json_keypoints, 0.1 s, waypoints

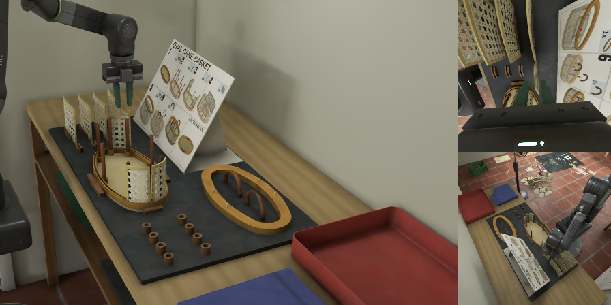R 519 126 147, 0 0 -100, 100 -3 0, 24. Base. Camera -58 -1510 824, 45 78 -44, 87 -49 4
{"arm": {"points": [518.9, 125.9, 266.6, 496.7, 126.6, 146.6, 540.7, 125.4, 146.5]}, "base": [0.0, 0.0, 0.000]}

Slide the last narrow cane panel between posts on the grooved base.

{"arm": {"points": [519.4, 126.1, 253.3, 497.1, 126.7, 133.4, 541.1, 125.5, 133.3]}, "base": [-0.1, 0.1, 0.000]}
